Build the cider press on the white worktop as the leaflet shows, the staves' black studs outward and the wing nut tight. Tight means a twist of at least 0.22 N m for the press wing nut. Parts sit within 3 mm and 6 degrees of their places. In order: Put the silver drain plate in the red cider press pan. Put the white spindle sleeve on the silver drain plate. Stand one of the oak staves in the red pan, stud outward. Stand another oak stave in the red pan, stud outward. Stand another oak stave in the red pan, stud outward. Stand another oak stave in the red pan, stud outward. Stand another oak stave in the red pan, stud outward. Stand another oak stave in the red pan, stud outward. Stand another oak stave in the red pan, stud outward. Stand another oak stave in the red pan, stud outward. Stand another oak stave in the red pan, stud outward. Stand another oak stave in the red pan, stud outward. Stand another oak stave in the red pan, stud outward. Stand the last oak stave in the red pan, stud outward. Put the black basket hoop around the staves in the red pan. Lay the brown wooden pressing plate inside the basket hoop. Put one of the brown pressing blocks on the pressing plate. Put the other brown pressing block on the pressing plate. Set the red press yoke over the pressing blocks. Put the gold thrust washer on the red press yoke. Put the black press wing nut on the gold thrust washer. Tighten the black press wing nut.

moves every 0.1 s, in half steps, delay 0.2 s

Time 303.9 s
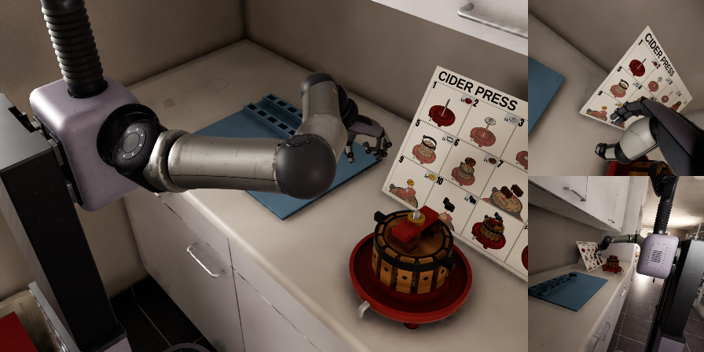C539 R541684487500600498599500512042t513512604i520566605m505567605r491534556e509624411

R473526588502548498500
R473526588502548498500e509504632
R473526588502546498500e501516630
R473526588500546500500e491522628
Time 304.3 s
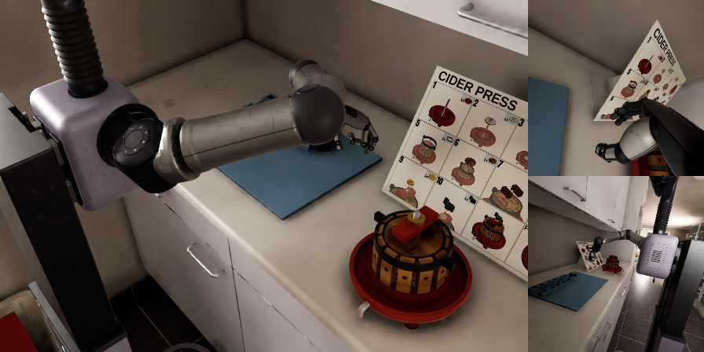C539 R537689503500600499598500482042t513512604i520566605m505567605r491534556e513620435

R473528588500546500500e481524624
R473528588502548500500e473534622
R471528588502548498500e465540618
R471526586502546498500e457548614
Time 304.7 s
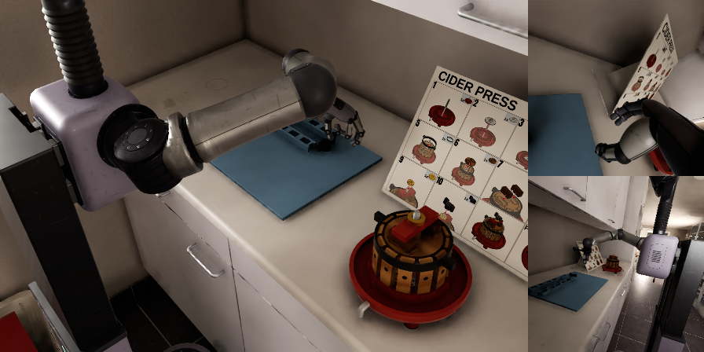C539 R533694518500600499589500454042t513512604i520566605m505567605r491534556e511625458

R473528584500544498500
R476530576502542500500
R480534558502532500500
R486536538502520498500
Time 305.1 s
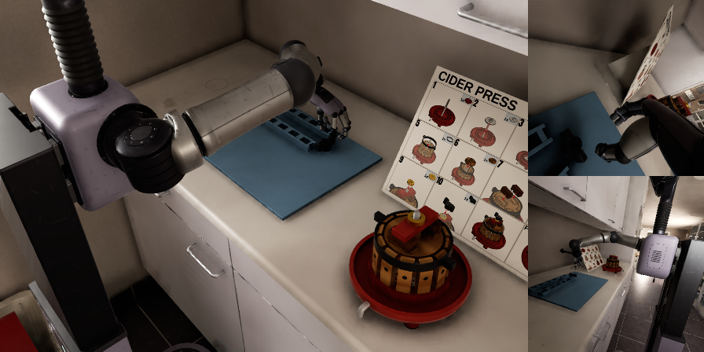C539 R528699533500600499573500432042t513512604i520566605m505567605r491534556e502634478

R494526518500510498500
hold
hold
hold
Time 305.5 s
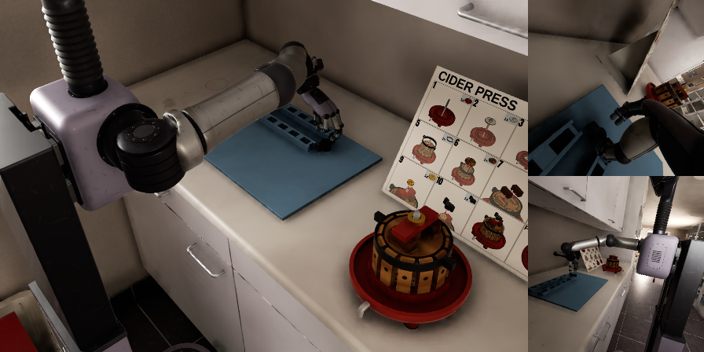C539 R527704538500600499566500425042t513512604i520566605m505567605r491534556e496640485

hold
hold
hold
R500498498
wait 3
